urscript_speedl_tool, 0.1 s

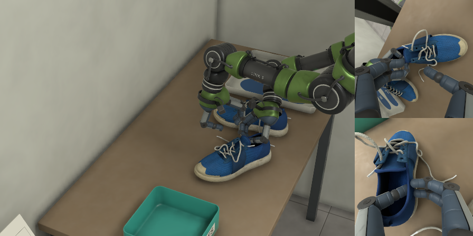R 202 1159 1464, -59 75 -32, -48 0 88, 1, tips 0 -14 127, 12 3 127, -12 6 128. L 146 1061 1413, 43 90 0, -89 43 -15, 35, tips 0 27 129, 12 -25 131, -12 -25 131. Base. Camera 1213, -1 59 81, 100 1 0

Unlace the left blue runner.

speedl(in_tool([0.000, 0.000, 0.000, 0.00, 0.00, 0.00]), a=5) # right
rq_move(255) # right
set_thumb([0.000, 0.000, 0.000]) # right
set_index([0.000, 0.000, 0.000]) # right
set_middle([0.000, 0.000, 0.000]) # right
speedl(in_tool([0.014, 0.005, 0.031, 0.10, -0.37, -0.53]), a=5) # left
rq_move(184) # left
set_thumb([0.000, 0.000, 0.000]) # left
set_index([0.000, 0.000, 0.000]) # left
set_middle([0.000, 0.000, 0.000]) # left
set_base([0.000, 0.000, 0.00])
